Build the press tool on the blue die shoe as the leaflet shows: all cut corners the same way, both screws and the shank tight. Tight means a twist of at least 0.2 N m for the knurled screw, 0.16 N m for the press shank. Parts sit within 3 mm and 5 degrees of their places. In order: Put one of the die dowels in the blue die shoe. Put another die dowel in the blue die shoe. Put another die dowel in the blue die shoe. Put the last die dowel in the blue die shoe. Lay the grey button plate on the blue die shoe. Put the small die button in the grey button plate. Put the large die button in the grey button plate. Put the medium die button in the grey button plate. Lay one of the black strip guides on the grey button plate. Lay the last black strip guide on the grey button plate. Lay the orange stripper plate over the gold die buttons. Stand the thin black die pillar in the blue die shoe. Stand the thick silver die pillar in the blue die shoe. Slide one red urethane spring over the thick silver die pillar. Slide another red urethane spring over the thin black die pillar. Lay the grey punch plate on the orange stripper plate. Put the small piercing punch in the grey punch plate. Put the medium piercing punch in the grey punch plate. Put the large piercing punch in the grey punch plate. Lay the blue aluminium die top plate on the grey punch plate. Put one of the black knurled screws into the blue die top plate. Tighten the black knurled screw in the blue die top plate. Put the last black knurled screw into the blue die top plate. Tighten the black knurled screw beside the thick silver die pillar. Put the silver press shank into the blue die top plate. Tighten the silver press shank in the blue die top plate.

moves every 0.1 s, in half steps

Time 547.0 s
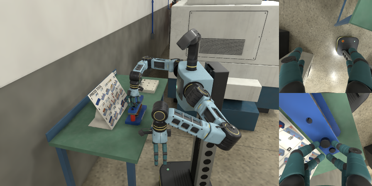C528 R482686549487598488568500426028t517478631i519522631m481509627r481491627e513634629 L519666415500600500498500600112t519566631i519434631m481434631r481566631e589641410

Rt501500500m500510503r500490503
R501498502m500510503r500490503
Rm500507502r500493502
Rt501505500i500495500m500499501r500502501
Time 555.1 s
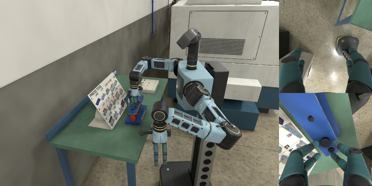C528 R482686549488598487573500432030t518477631i519523631m481522631r481478631e513634629 L518666415500600500498500600112t519566631i519434631m481434631r481566631e589640410

R502500503
R501500504t500505500i500495500
Rt500499500i500495500m500496500r500504500
Rt500501499i500498499m500499500r500501500
Rt500511496i500483493m500485494r500514494
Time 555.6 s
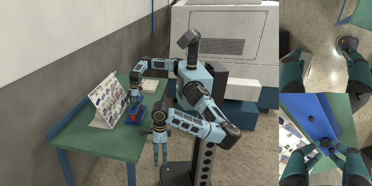C528 R482686549488598487573500432023t518480631i519520632m481517631r481484631e513634629 L518666415500600500498500600112t519566631i519434631m481434631r481566631e589640410

Rt500521491i500469484m500472485r500527485
Rt500527487i500461476m500466478r500534478
Rm500476484r500524484
Ri500461476r500524485
Rr500523485
Rt500524488m500477485
Ri500462477r500522485
Rt500524489i500463478m500478486r500522486
R502498503500502500500
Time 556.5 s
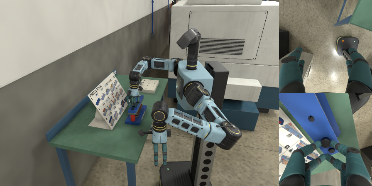C528 R482686549488598487573500432019t519483630i519518631m481505626r481495626e513634629 L518666415500600500498500600112t519566631i519434631m481434631r481566631e589640410

R502498503500512500500
R501498504500524500500
R499498506500532500500t500522490i500464480m500479487r500521487
R499498506500536500500r500520487
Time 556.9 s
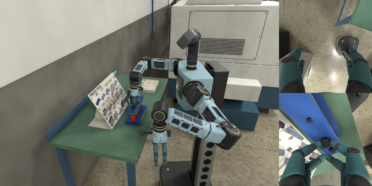C528 R482686549487598488566500425019t518483630i519518631m481505626r481495626e513634629 L518666415500600500498500600112t519566631i519434631m481434631r481566631e589640410

R499498506500538500500i500465480m500480487
R499498506500540500500r500520488e496492495
R499498506500540500500i500466481m500480488r500519488
R499498506500538500500
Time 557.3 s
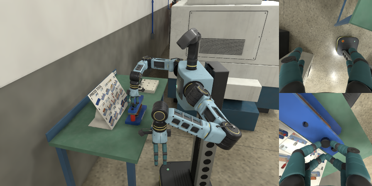C528 R481686550485598491548499412019t517483630i519518631m481505626r481495626e513633628 L518666415500600500498500600112t519566631i519434631m481434631r481566631e589640410

R500498507500528500500
hold
Rt502521491i499467482m500481489r500518489
R505498504i499468483m500482489
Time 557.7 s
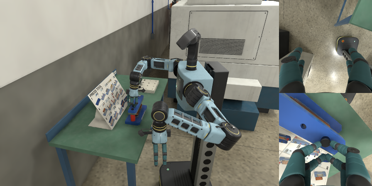C528 R481686550484598493538499407018t517483630i519518631m481505627r481495626e513633628 L518666415500600500498500600112t519566631i519434631m481434631r481566631e589641410

Rt502520491i499468483
Ri499469483r500517490
Rt501510496i499483493m500491495r500509495
Rt499500500i500500501m500500501r500501500
R505496504t500498500i500502500m500502500r500498500
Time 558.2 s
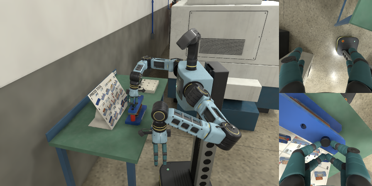C528 R481686551484598493537499407021t517482630i519519631m481507628r481494627e513633628 L518666415500600500498500600112t519566631i519434631m481434631r481566631e589641410

Rt500496500i500504500m500504500r500496500
R505482506500498500500t501490500i500510499m500514501r500486502
R504458515503492500500t501489500i500511499m500516503r500484503
R505448529504482499500t501494500i500506500m500515503r500484503
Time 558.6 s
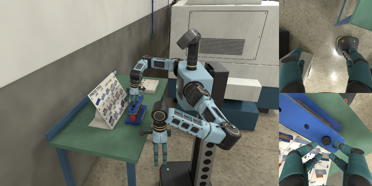C528 R481682552484598493539500408040t518471631i519528631m481519629r481481629e513632628 L518666415500600500498500600112t519566631i519434631m481434631r481566631e589641410

R508460550506468498500m500510502
R511480567507458500500i500499500m500506501r500493501
R511494577509454498500t501501501i500499500m500504501r500496501
R513498580509452498500
